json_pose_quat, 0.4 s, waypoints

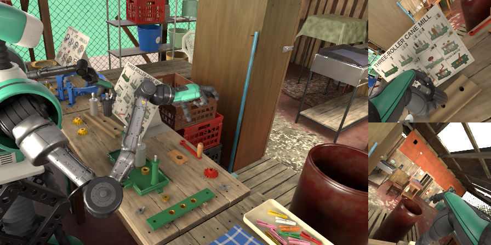R 553 -331 384, 61 -19 -77, 74 -21 64, 96, tips 15 -12 123, 24 105 124, 6 106 125, -10 40 66, -21 39 60. L 489 304 149, 0 0 -100, -100 0 0, 35, tips 15 -23 124, 25 -74 125, 5 -73 125, -10 -41 57, -21 -40 53. Base. Camera -82 -997 840, 56 66 -49, 79 -61 8
{"right": {"position": [0.553, -0.331, 0.384], "rotation": [0.276, 0.751, 0.565, 0.200], "gripper": 0.096, "thumb": [0.015, -0.012, 0.123], "index": [0.024, 0.105, 0.124], "middle": [0.006, 0.106, 0.125], "ring": [-0.010, 0.040, 0.066], "little": [-0.021, 0.039, 0.060]}, "left": {"position": [0.489, 0.304, 0.149], "rotation": [0.002, -0.706, 0.708, -0.001], "gripper": 0.035, "thumb": [0.015, -0.023, 0.124], "index": [0.025, -0.074, 0.125], "middle": [0.005, -0.073, 0.125], "ring": [-0.010, -0.041, 0.057], "little": [-0.021, -0.040, 0.053]}, "base": [0.000, 0.000, 0.000]}

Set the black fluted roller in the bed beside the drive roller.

{"right": {"position": [0.553, -0.332, 0.384], "rotation": [0.275, 0.751, 0.566, 0.200], "index": [0.024, 0.106, 0.124], "ring": [-0.010, 0.041, 0.066], "little": [-0.021, 0.039, 0.061]}, "left": {"position": [0.506, 0.224, 0.182], "rotation": [0.002, -0.707, 0.707, -0.001], "gripper": 0.020, "thumb": [0.020, -0.066, 0.105], "index": [0.022, -0.050, 0.118], "middle": [0.005, -0.050, 0.116], "little": [-0.021, -0.041, 0.051]}}
